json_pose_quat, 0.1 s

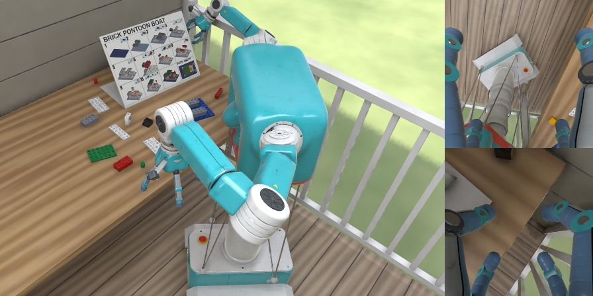R 237 -798 106, 59 -10 -80, -68 -60 -42, 64, tips 0 -39 123, 38 0 123, 0 39 123, -39 0 123. L 332 329 302, 0 0 -100, 97 24 0, 126, tips 0 73 123, 73 0 123, 0 -73 123, -73 0 123. Base. Camera 350 1073 1134, -13 -72 -68, -99 9 10
{"right": {"position": [0.237, -0.798, 0.106], "rotation": [0.096, -0.844, 0.437, -0.298], "gripper": 0.064, "thumb": [0.000, -0.039, 0.123], "index": [0.038, 0.000, 0.123], "middle": [0.000, 0.039, 0.123], "ring": [-0.039, 0.000, 0.123]}, "left": {"position": [0.332, 0.329, 0.302], "rotation": [0.001, 0.615, 0.789, 0.000], "gripper": 0.126, "thumb": [0.000, 0.073, 0.123], "index": [0.073, 0.000, 0.123], "middle": [0.000, -0.073, 0.123], "ring": [-0.073, 0.000, 0.123]}, "base": [0.000, 0.000, 0.000]}

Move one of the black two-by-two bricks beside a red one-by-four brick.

{"right": {"position": [0.261, -0.818, 0.097], "rotation": [0.106, -0.832, 0.430, -0.334], "index": [0.039, 0.000, 0.123]}, "left": {"rotation": [0.000, 0.615, 0.789, 0.000]}}
